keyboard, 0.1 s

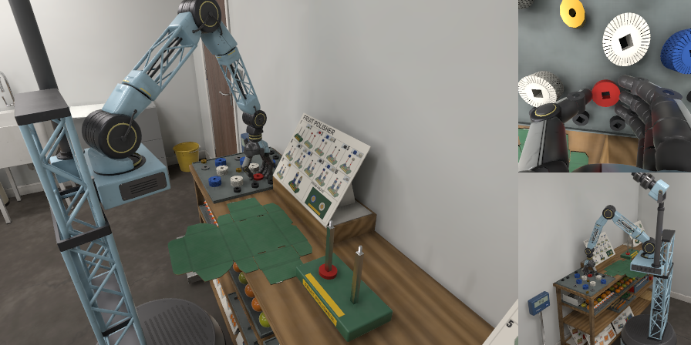R -41 707 1371, 0 100 0, 88 0 48, 47, tips 0 -34 175, 30 31 177, 0 36 178, -30 31 177. Base. Camera 740, -2 45 89, 100 5 0

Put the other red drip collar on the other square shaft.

> x16 index 0 -1 0 middle 0 -2 0
